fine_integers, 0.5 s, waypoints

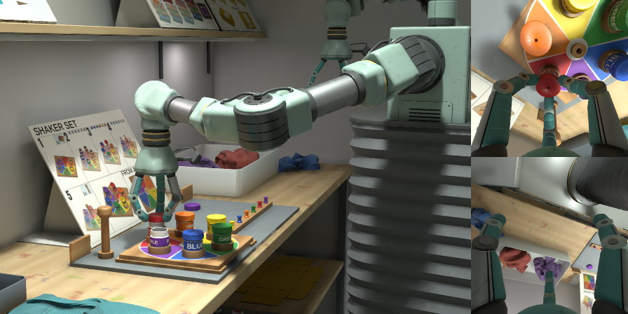R 408 -325 306, 0 0 -100, 0 100 0, 142, tips 0 -82 147, 71 41 147, -71 41 147. L 490 476 85, 0 0 -100, -100 6 0, 36, tips 0 24 146, 24 -14 146, -22 -14 146. Base. Camera -368 1642 447, 49 -86 -16, -87 -50 0
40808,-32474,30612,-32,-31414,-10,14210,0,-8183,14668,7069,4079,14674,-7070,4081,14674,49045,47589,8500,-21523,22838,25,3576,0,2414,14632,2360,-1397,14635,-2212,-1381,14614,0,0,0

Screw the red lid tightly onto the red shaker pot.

40814,-32437,30622,-30,-31415,-17,14210,0,-8180,14669,7068,4079,14675,-7068,4080,14675,49069,47578,8257,-21598,22896,52,2104,0,1209,14127,682,-418,13893,-629,-454,13931,-7,1,-2
